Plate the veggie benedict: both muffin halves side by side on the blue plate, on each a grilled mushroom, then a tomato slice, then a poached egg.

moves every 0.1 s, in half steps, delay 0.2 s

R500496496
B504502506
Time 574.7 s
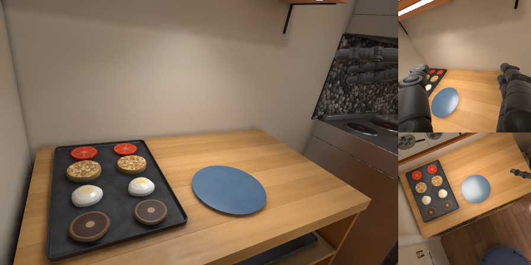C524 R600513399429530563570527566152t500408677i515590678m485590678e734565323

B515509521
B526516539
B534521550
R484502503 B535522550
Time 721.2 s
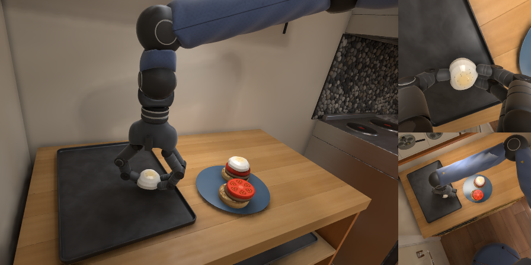C524 R483598368500600501600500494045t500463659i515531660m485531660e578468398

R552442495500500502500m500499500
R566450496504500506500
R580468494506500508500
R584484495507500510500e593492523
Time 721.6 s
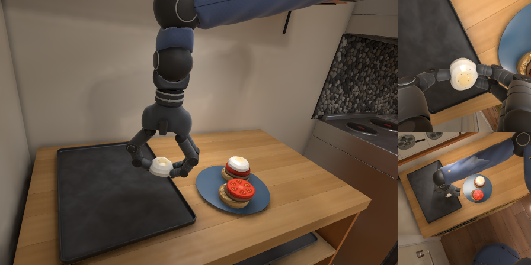C524 R491586367499600501600501494045t500463659i515531660m485531660e587461402

R586494495506500508500
R584498495502500502500t500501500
R584504497496500494500
R582504497493500488500
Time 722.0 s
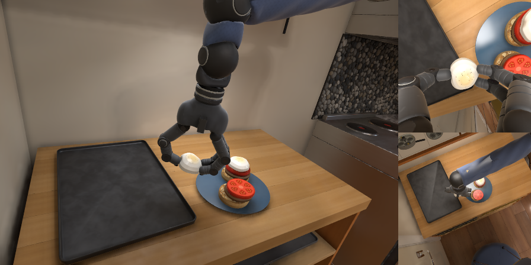C524 R509582367491599506599509495046t500463659i515531661m485531660e607459406

R578508498491500487500
R572512498493500490500e546504503
R562516497494500492500
R550516497
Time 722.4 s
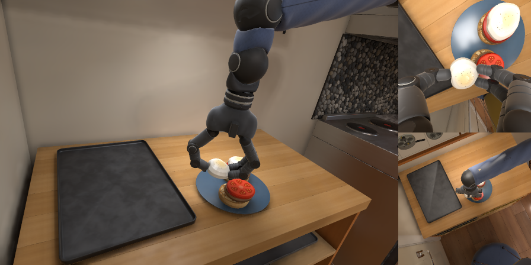C524 R526583367497600502600504495046t500463660i515531661m485531660e620460408

R538514496
R526512497
R514506497t500502499i500502500m500502500
hold
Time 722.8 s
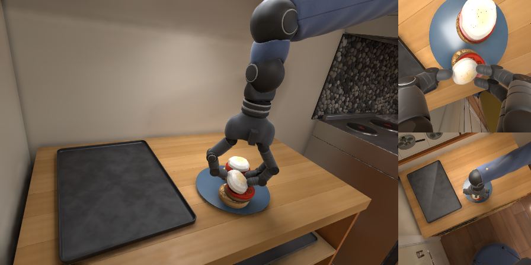C524 R537587367500600500600500495045t500464660i515531660m485531660e628461409

Rt500502499
hold
hold
Rt500501500
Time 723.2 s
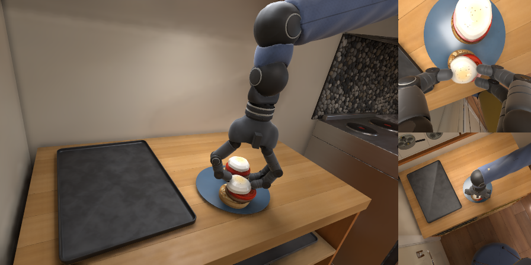C524 R539588367500600500600500495045t500465659i515532660m485532660e630462409

R500494498t500498502i500505504m500505504
R500486498t500492512i500513517m500514517
R500482496500500502500t500477518i500515515m500516515
R500488496502500508500t500475514i500521511m500521511
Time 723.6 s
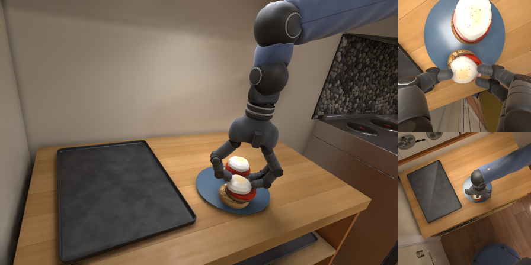C524 R539588367500600500600500495048t500465660i515535663m485535663e630462409

R500500496501500512500i500516503m500515503
R502510496501500514500i500512502m500511502
R502514498501500514500t500499499
R500516498501500510500t500499499
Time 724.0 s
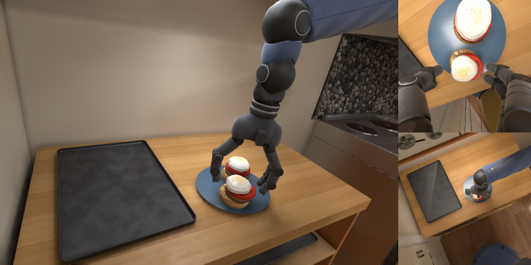C524 R539587367493600500600507495099t500438677i515560678m485559678e636463409

R500514496t500499500
R498508496
hold
R500498498
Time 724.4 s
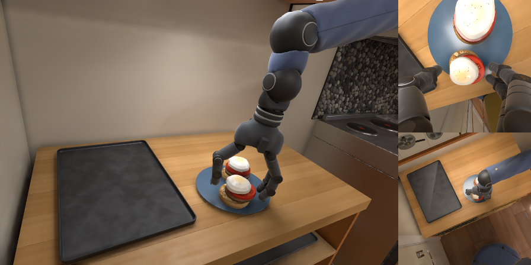C524 R539591367489599501599511495102t500437676i515562678m485561678e639466409

hold
hold
hold
Rt500506500i500495500m500495500
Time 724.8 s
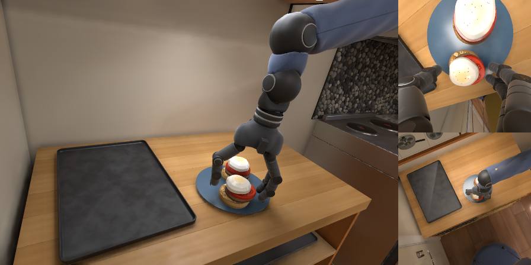C524 R539591367489599501599511495102t500437677i515562678m485561678e640466409

Rt500513500i500489500m500489500
Ri500489500m500489500
R500498496i500489499m500489498
Rt500503500i500495500m500495500
Rt500503500i500495499m500495499
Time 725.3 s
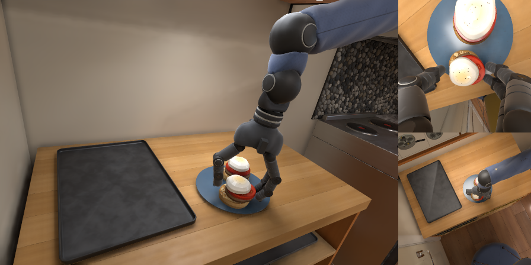C524 R539591367489599501599511495083t500447677i515553678m485553678e640466409

Rt500501500i500499500m500496499
Rt500501500i500498500m500495498
Ri500498500m500499500
Rt500502500i500497500m500499501
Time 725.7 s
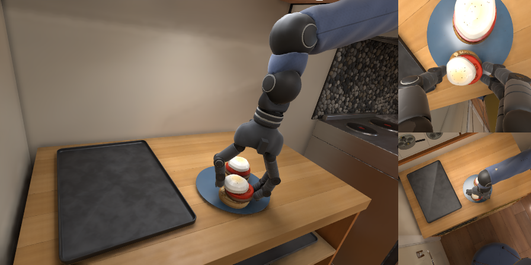C524 R539591367489599501599511495074t500451677i515548678m485547677e640466409

Rm500499501
Rt500502500m500498500
Rt500501499i500499499m500500499
hold
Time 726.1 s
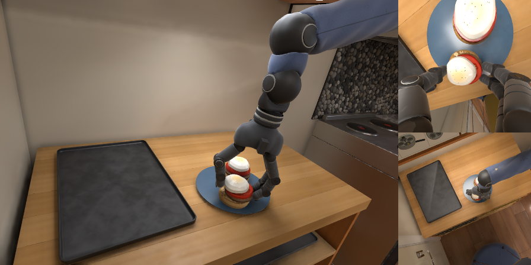C524 R539591367489599501599511495072t500452677i515546678m485546677e640466409

Rt500501498
Ri500499499
hold
hold
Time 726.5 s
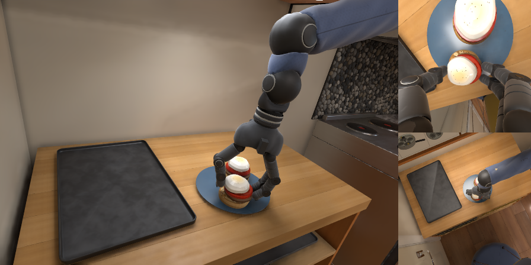C524 R539591367489599501599511495070t500453675i515546677m485546676e640466409

R500494498t500494502i500506501m500506502
R500488496t500486502i500516501m500514502
R502474494504500504500t500481501i500525501m500521501
R504456492510500509500t500478500i500525500m500523500
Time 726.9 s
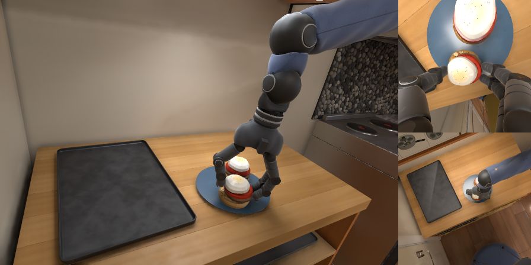C524 R539591367489599501599511495072t500452675i515547677m485547677e640466409

R511436487515500513500i500516500m500517499e538476496
R517424477519500517500t500489500i500507500m500510500e546470495
R532430460521500519500t500493500m500504500e550478493
R549442443521500517500e546488495
